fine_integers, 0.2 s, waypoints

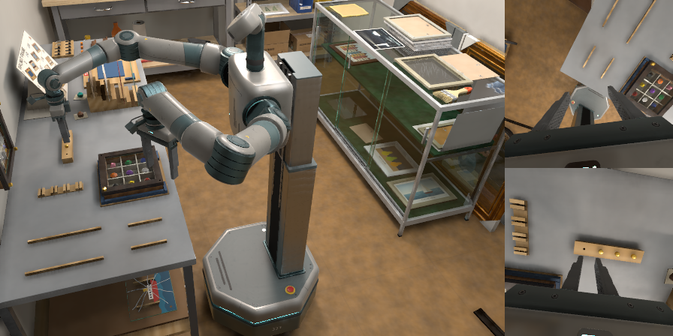R 768 -276 97, 0 1 -100, 1 -100 -1, 28. L 436 266 283, 0 0 -100, 64 -77 0, 90. Base. Camera 503 1409 1190, -24 -74 -63, -96 29 2
76781,-27570,9732,-31360,-198,12,2800,43585,26576,28314,-29525,-10714,-64,8975,0,0,0

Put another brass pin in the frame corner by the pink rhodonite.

78092,-30846,8357,-31417,-192,-64,2800,43588,26567,28313,-29530,-10715,-56,8975,2,-1,-4
